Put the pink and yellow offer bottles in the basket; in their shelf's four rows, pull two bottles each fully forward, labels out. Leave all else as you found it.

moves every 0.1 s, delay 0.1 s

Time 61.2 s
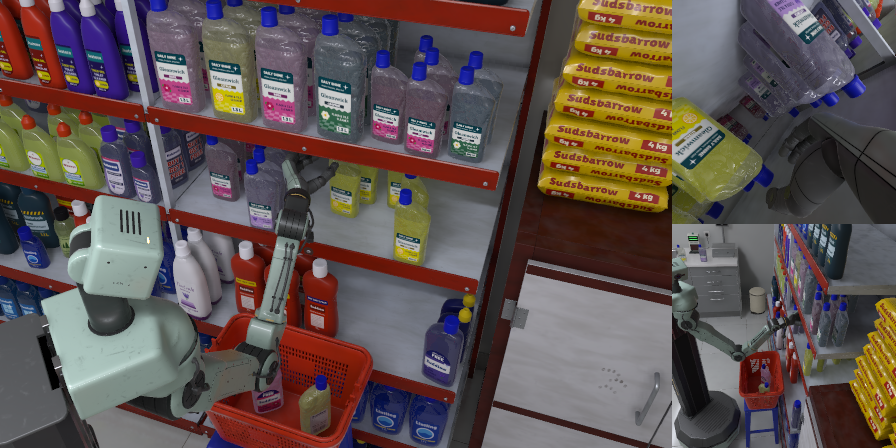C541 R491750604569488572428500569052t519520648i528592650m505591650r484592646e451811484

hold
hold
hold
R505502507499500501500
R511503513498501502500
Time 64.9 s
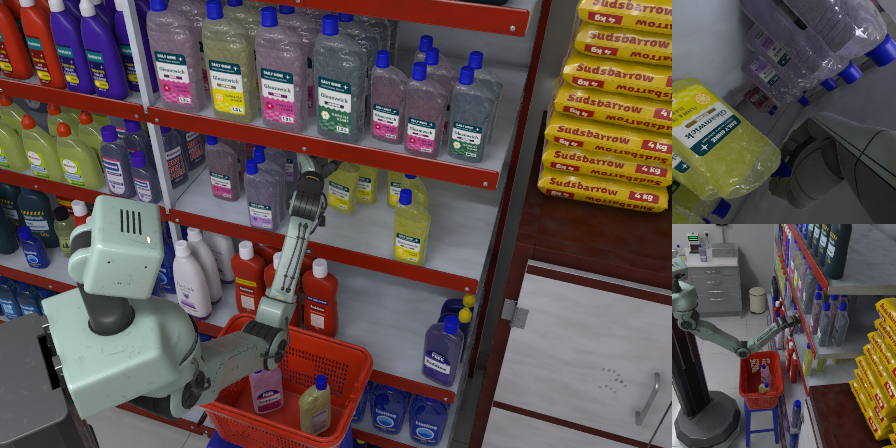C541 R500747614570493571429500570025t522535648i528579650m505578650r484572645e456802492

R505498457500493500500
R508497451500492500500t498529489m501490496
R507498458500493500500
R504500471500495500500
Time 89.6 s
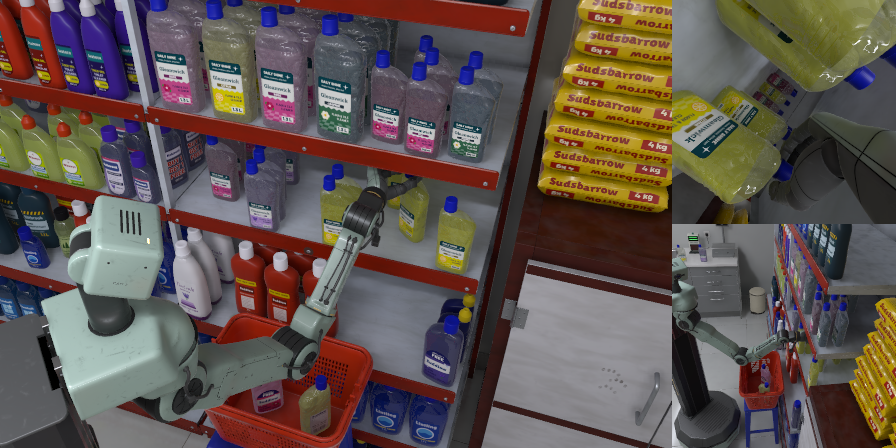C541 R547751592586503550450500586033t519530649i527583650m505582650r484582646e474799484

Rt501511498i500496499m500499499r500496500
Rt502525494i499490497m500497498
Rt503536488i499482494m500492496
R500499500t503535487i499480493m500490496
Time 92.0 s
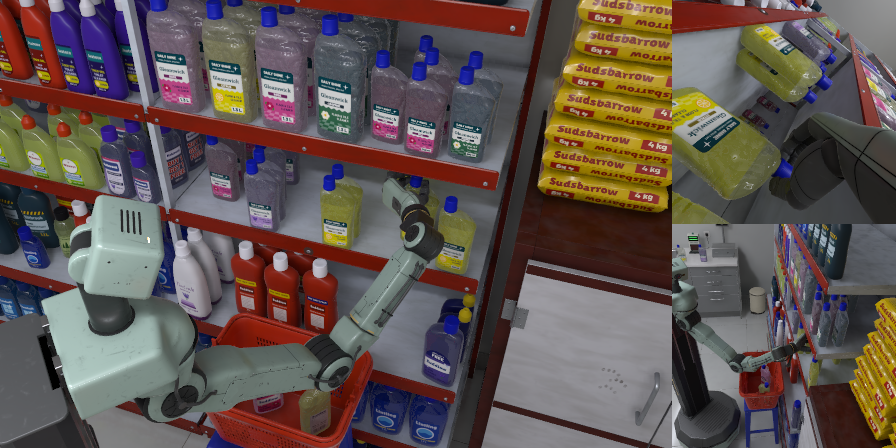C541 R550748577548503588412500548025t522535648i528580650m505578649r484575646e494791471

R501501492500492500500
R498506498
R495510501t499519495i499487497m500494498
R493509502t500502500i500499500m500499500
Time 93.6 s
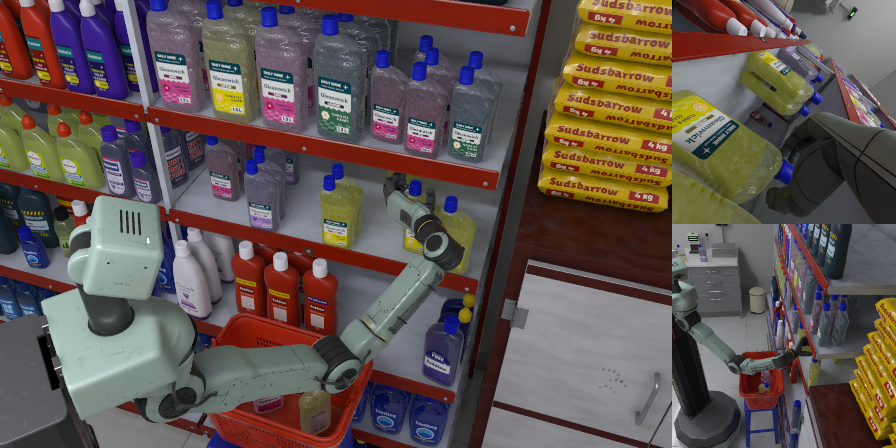C541 R549752574536504593407500536052t520521649i527592650m505592650r484593646e497789468

R498498491500501500500
R497497482499502501500
R498495474498503501500
R501493469497504501500
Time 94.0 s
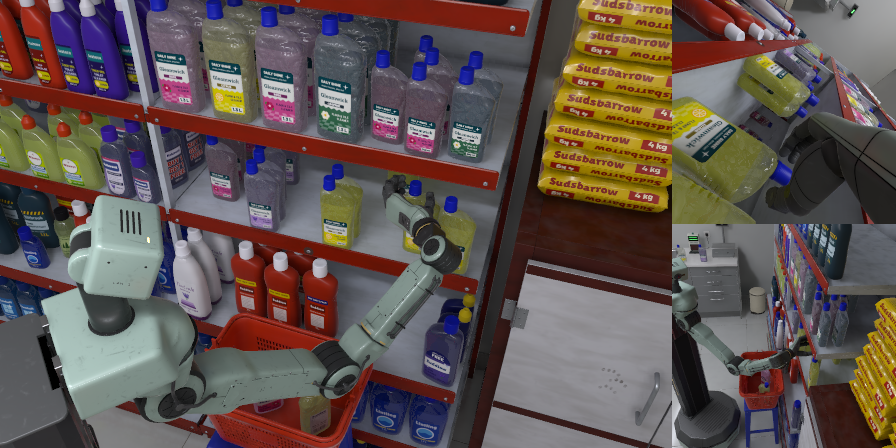C541 R549751568538505593407500538052t520521649i527592650m505592650r484593646e497792466

R508494466496505501500
R515496467496504502500
R519499475497503502500
R519500484497502501500
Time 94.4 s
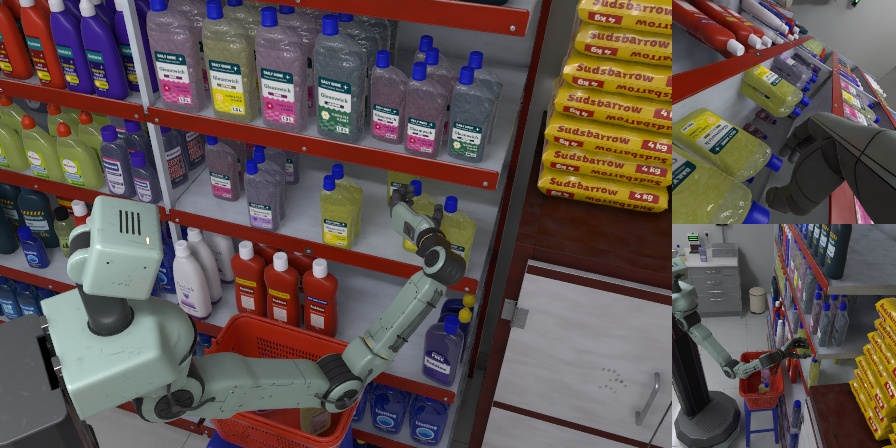C541 R553749554544511589410500544052t520521649i527592650m505592650r484593646e499795460

R511501493498501501500
hold
hold
hold
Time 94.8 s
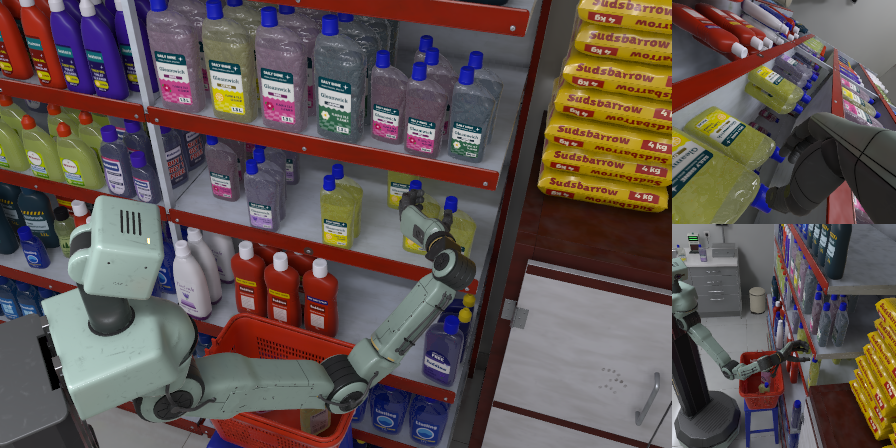C541 R557750551545513589411500545052t520521649i527592650m505592650r484593646e501793458

R509502500500499500500
R517504500500498500500
R522504504500498500500
R522503508499498500500t500503500i500498500m500498500r500498500
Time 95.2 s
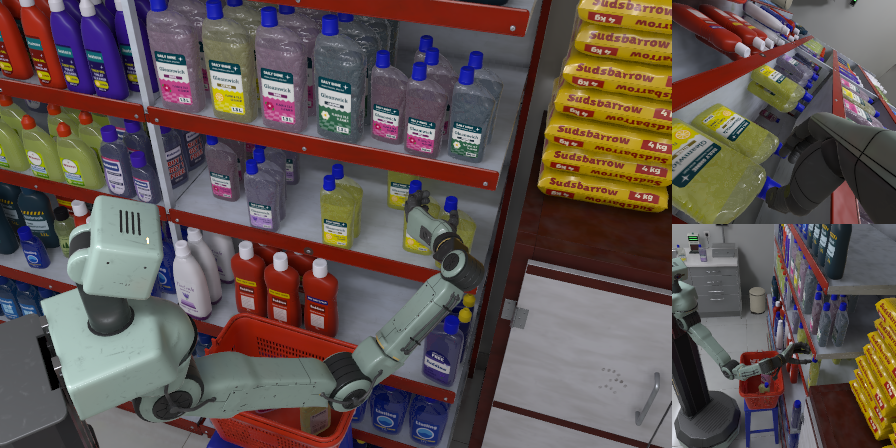C541 R562751551543513589410500543052t520521649i527592650m505592650r484593646e503790457

R517502510t500506500i500495500m500495500r500495500
R510500511
R504499507500500500500t500501500i500499500m500499500r500496500
R501500502t500508499i500496500m500498500
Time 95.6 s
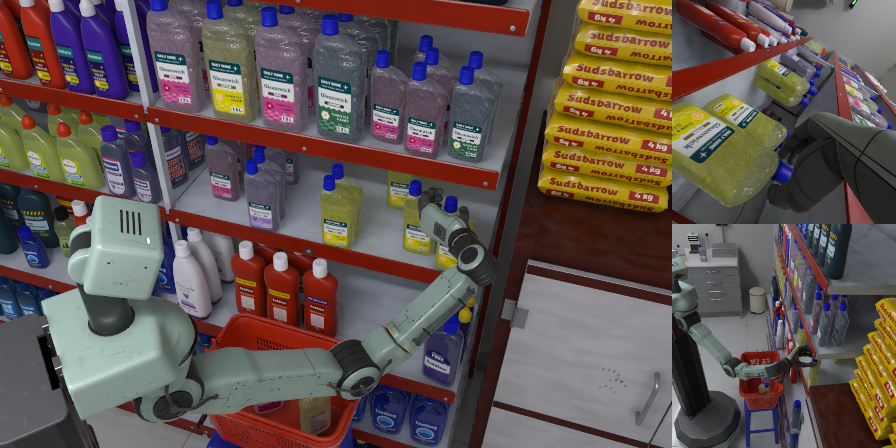C541 R568751555541514590409500542042t520526649i527587650m505588650r484588646e507782459

Rt500501500i500499500m500499500
Rt500505499i500497500r500497500
Rt501515496i500491498m500495499r500494500
Rt500502500i500497500m500497500r500497500
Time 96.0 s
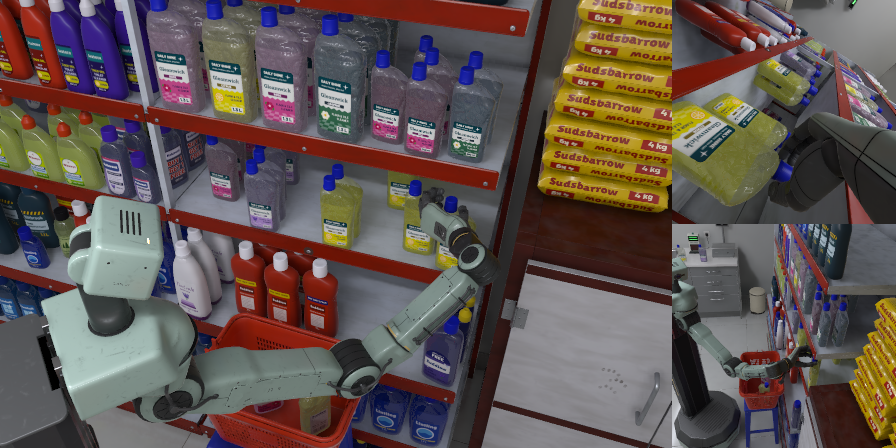C541 R569751555541514590409500542037t520530648i527585650m505587650r484586646e507782459

Rt499498501i500496500m500495500r500496500
Rt499494502i500502501m500493501r500495500
Rm500496500
Rt500498500m500499500r500495500
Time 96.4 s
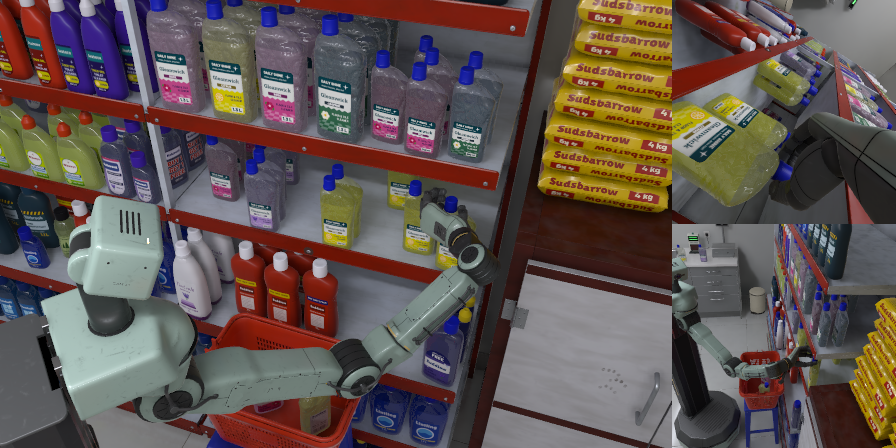C541 R569751555541514590409500542032t519530649i527582650m505580650r484579646e507782459

Rt501516496i500491498m500498498
Rt503530491i500483495m500493497
Rt504537486i500478493m501490496
R500499500t504533487m501489496
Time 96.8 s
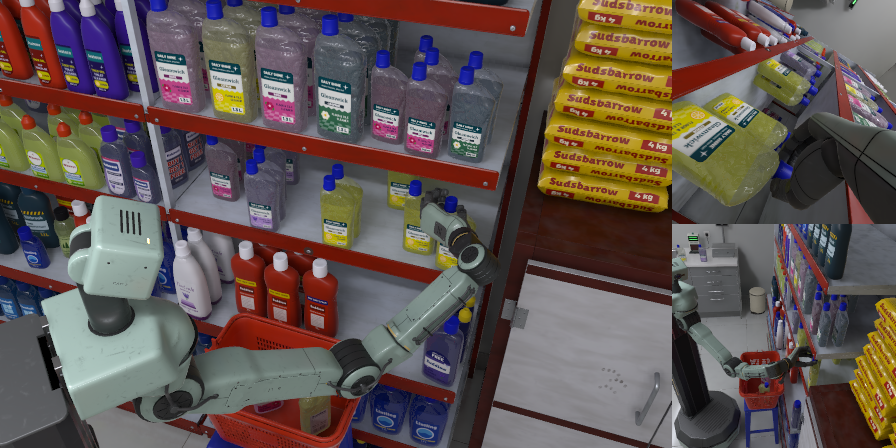C541 R569751556541514590409500542026t520535648i527580649m505580649r484576646e507782459

R500494500t504533487m501488496
R499489500i499479494
R499490500
Rt500532487
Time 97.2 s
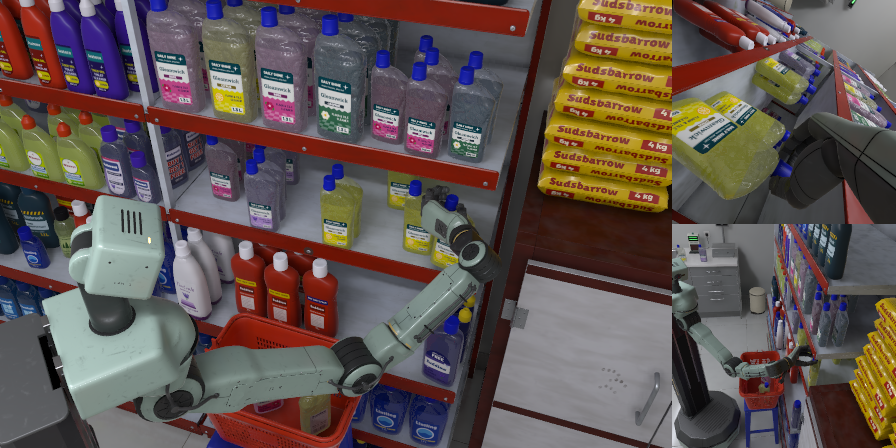C541 R569749556541514590409500542025t523536648i528581650m506579649r484576646e508781460

R499497499
hold
hold
hold
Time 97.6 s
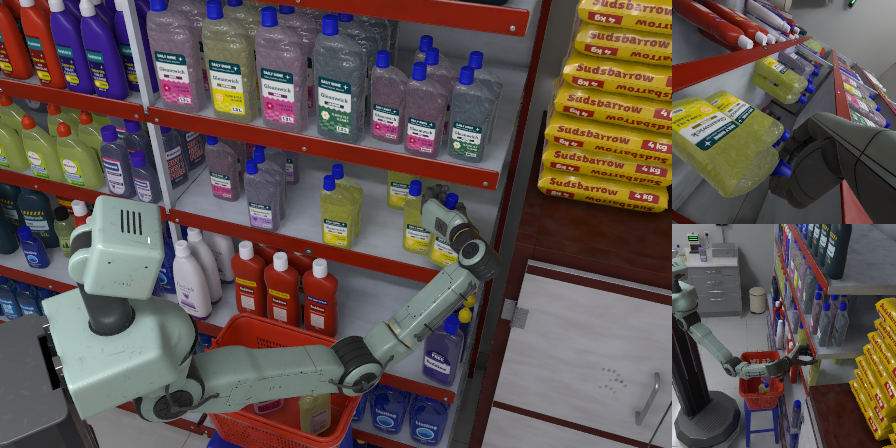C541 R569749556541514590409500542025t523536648i528581650m506579649r484576646e508780460

R499497499t498532488i499478493
hold
hold
hold
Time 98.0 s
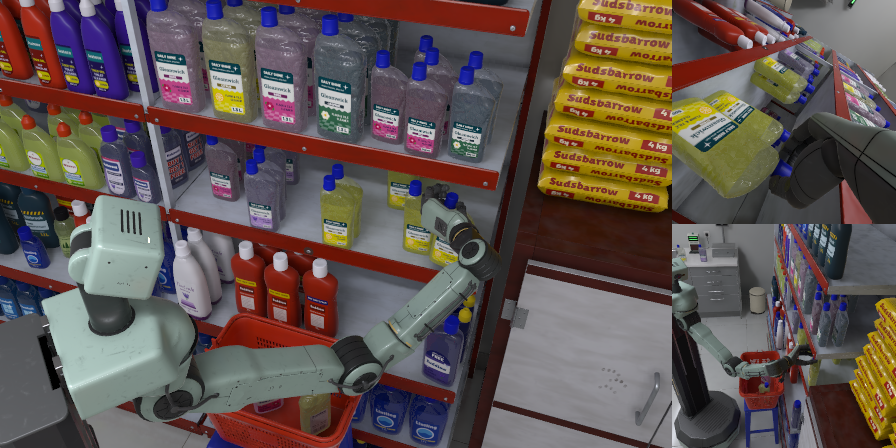C541 R569748556541514590409500542025t523536648i527581650m506579650r484576646e508780460

R498499495500498500500
R496498492500496500500
R492498494500496499500t497532488
R489498498500497499500
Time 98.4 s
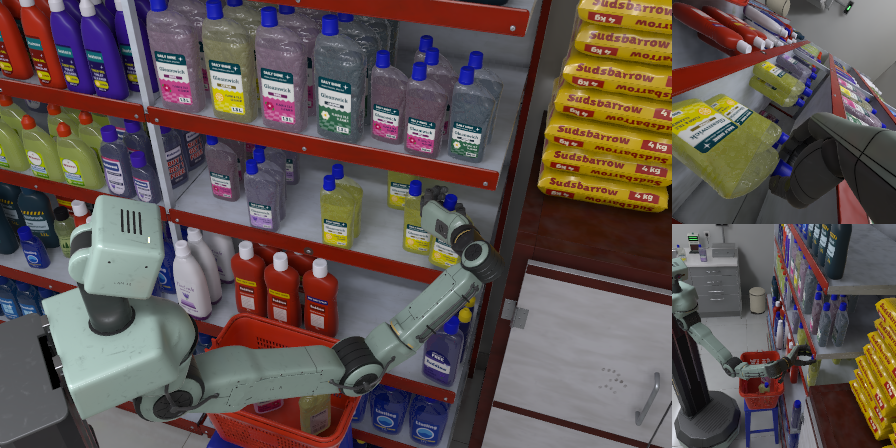C541 R568748554538514591408500538025t522536648i527581650m506579650r484576646e508780459

R486499502500498500500
R485499504500498500500
R486499504
R487498504501499500500
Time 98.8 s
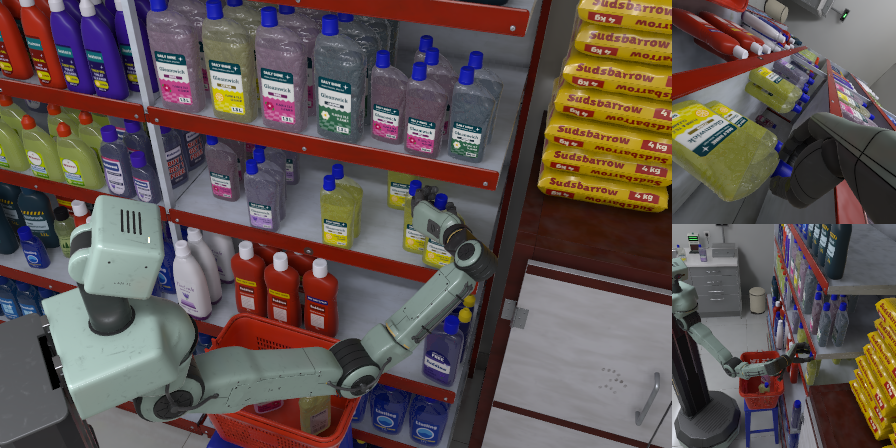C541 R562748555535514593406500535025t521536648i527581650m506579650r484576646e507782460

R486498503501499500500
R486498503500499500500
R486498504
R485499503
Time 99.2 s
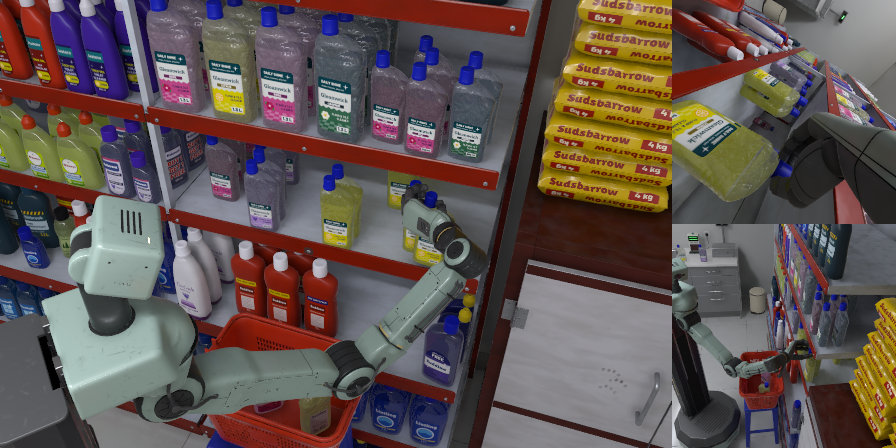C541 R556748557534514593406500534025t521536648i527581650m506580650r484576646e504785461

R485499503
R486498503
R487498504
R488500504
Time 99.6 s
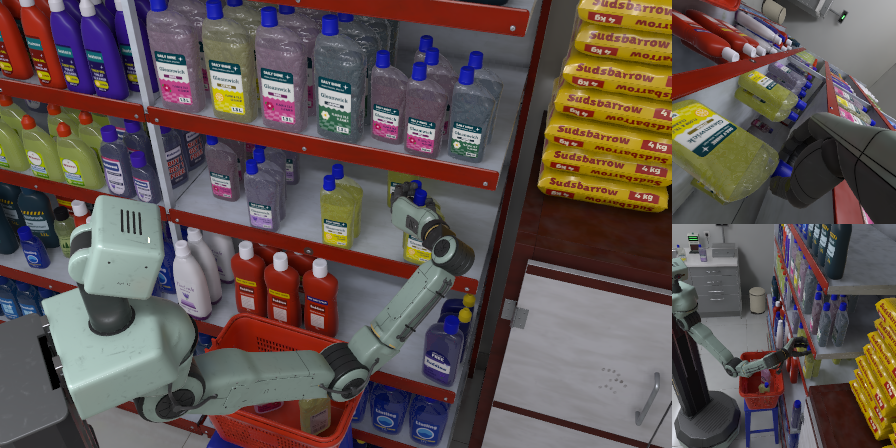C541 R550748559534514593406500534025t521536648i527581650m506580650r484576646e502789462

R492503504
R495506503t498524491i500483495m500491497
R495506502t499508498i500494499m500497499
R493505502t500499500i500501500m500501500
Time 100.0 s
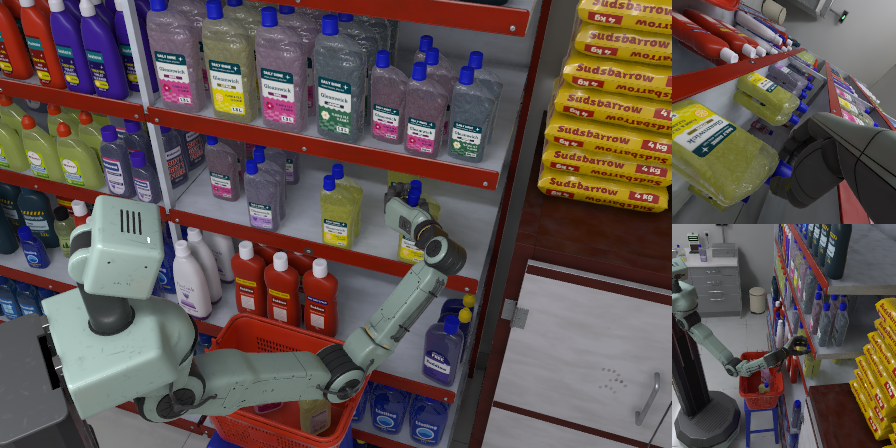C541 R546750561534514593406500534025t521536648i528581650m505580650r484576646e499791463

Rr500501500
R498502500i500501500r500502500
Rt501500500i500501500m500500499
R501501500t501498500i500503500m500502500r500504500
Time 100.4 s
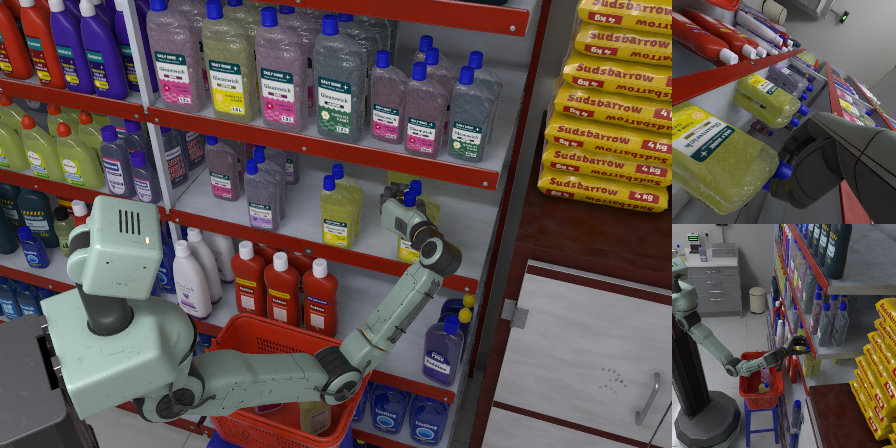C541 R544751561534514593406500534029t520534648i528583650m505582650r484577646e498793463

Rt500491500i500507500m500506500r500509500
Rt499488500i500509499m500510499r500512500
Rt499489500i500508499m500510499r500512500
Rt499494500i500504500m500505500
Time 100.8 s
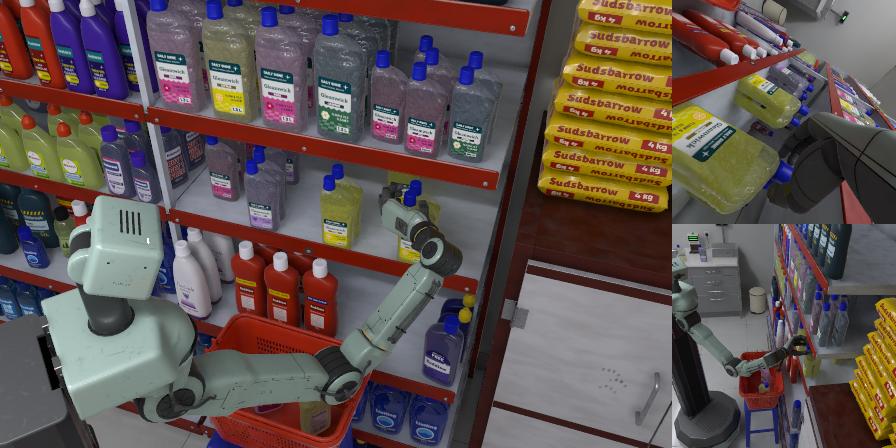C541 R545752561534514593406500534046t520525648i528590650m505590650r484587646e498793463

Ri499500500m500500501
hold
Ri500499500m500499500
hold
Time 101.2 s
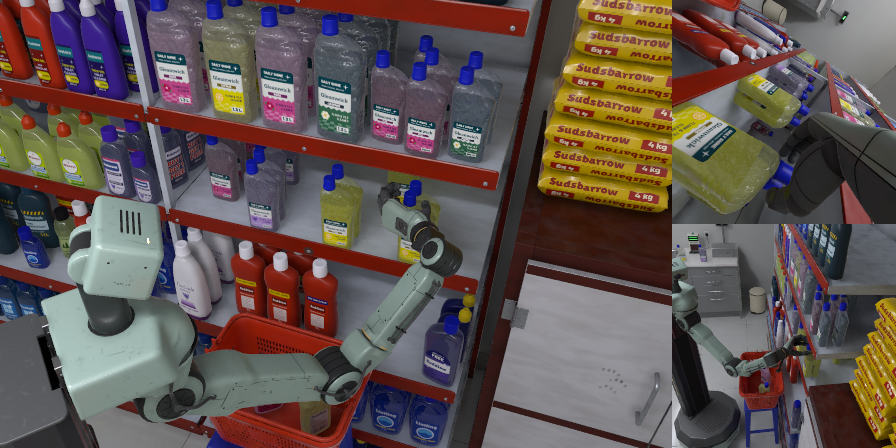C541 R545752561534514593406500534052t520521649i527592650m505592650r484593646e498793463

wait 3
R500500500
hold
hold
R496499494500501500500
R491497489500503500500
R484495488500503500500
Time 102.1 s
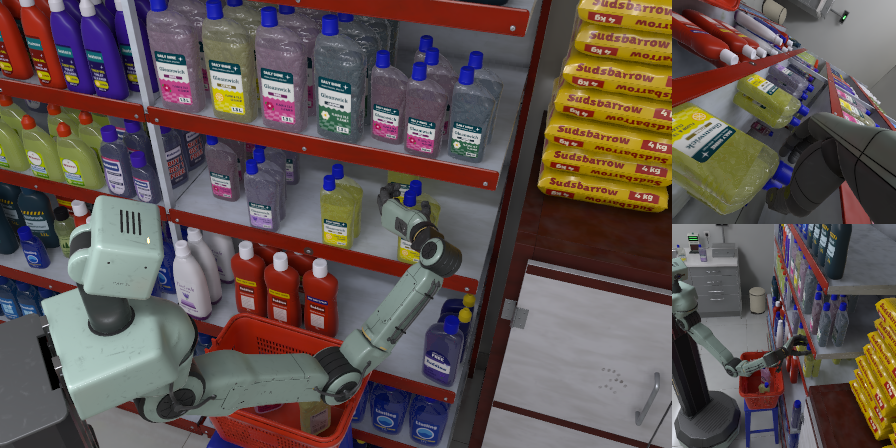C541 R544751560534514593406500535052t519521649i527592650m505592650r484593646e497794463

R477496490500503500500
R469497495501503499500
R462497500502503499500
R455498504503503499500
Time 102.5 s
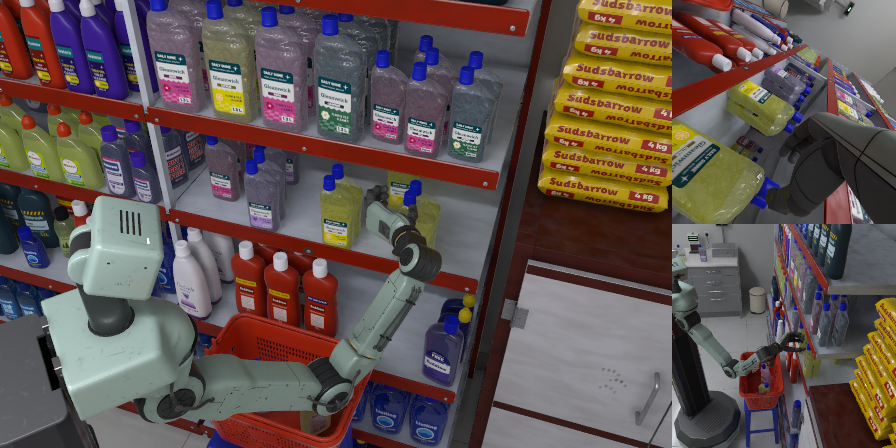C541 R534750556539513591408500540052t519521649i527592650m505592650r484593646e492801462

R450499508503502499500
R449499511503501498500
R450500512503501498500
R450500514504501499500
